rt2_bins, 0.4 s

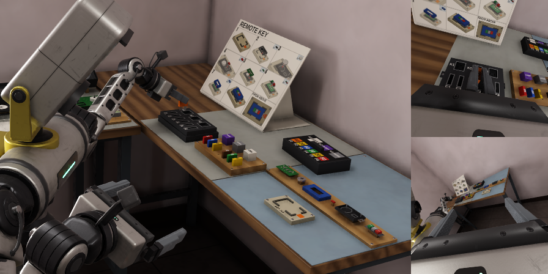R 327 -263 289, 38 91 -15, 83 -41 -37, 110. L 211 807 104, 68 50 -53, 59 -80 0, 8. Base. Camera 502 -1175 792, -10 92 -37, 99 13 7

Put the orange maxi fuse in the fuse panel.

0 128 128 128 128 128 128 0 99 166 119 127 129 127 254 128 128 128
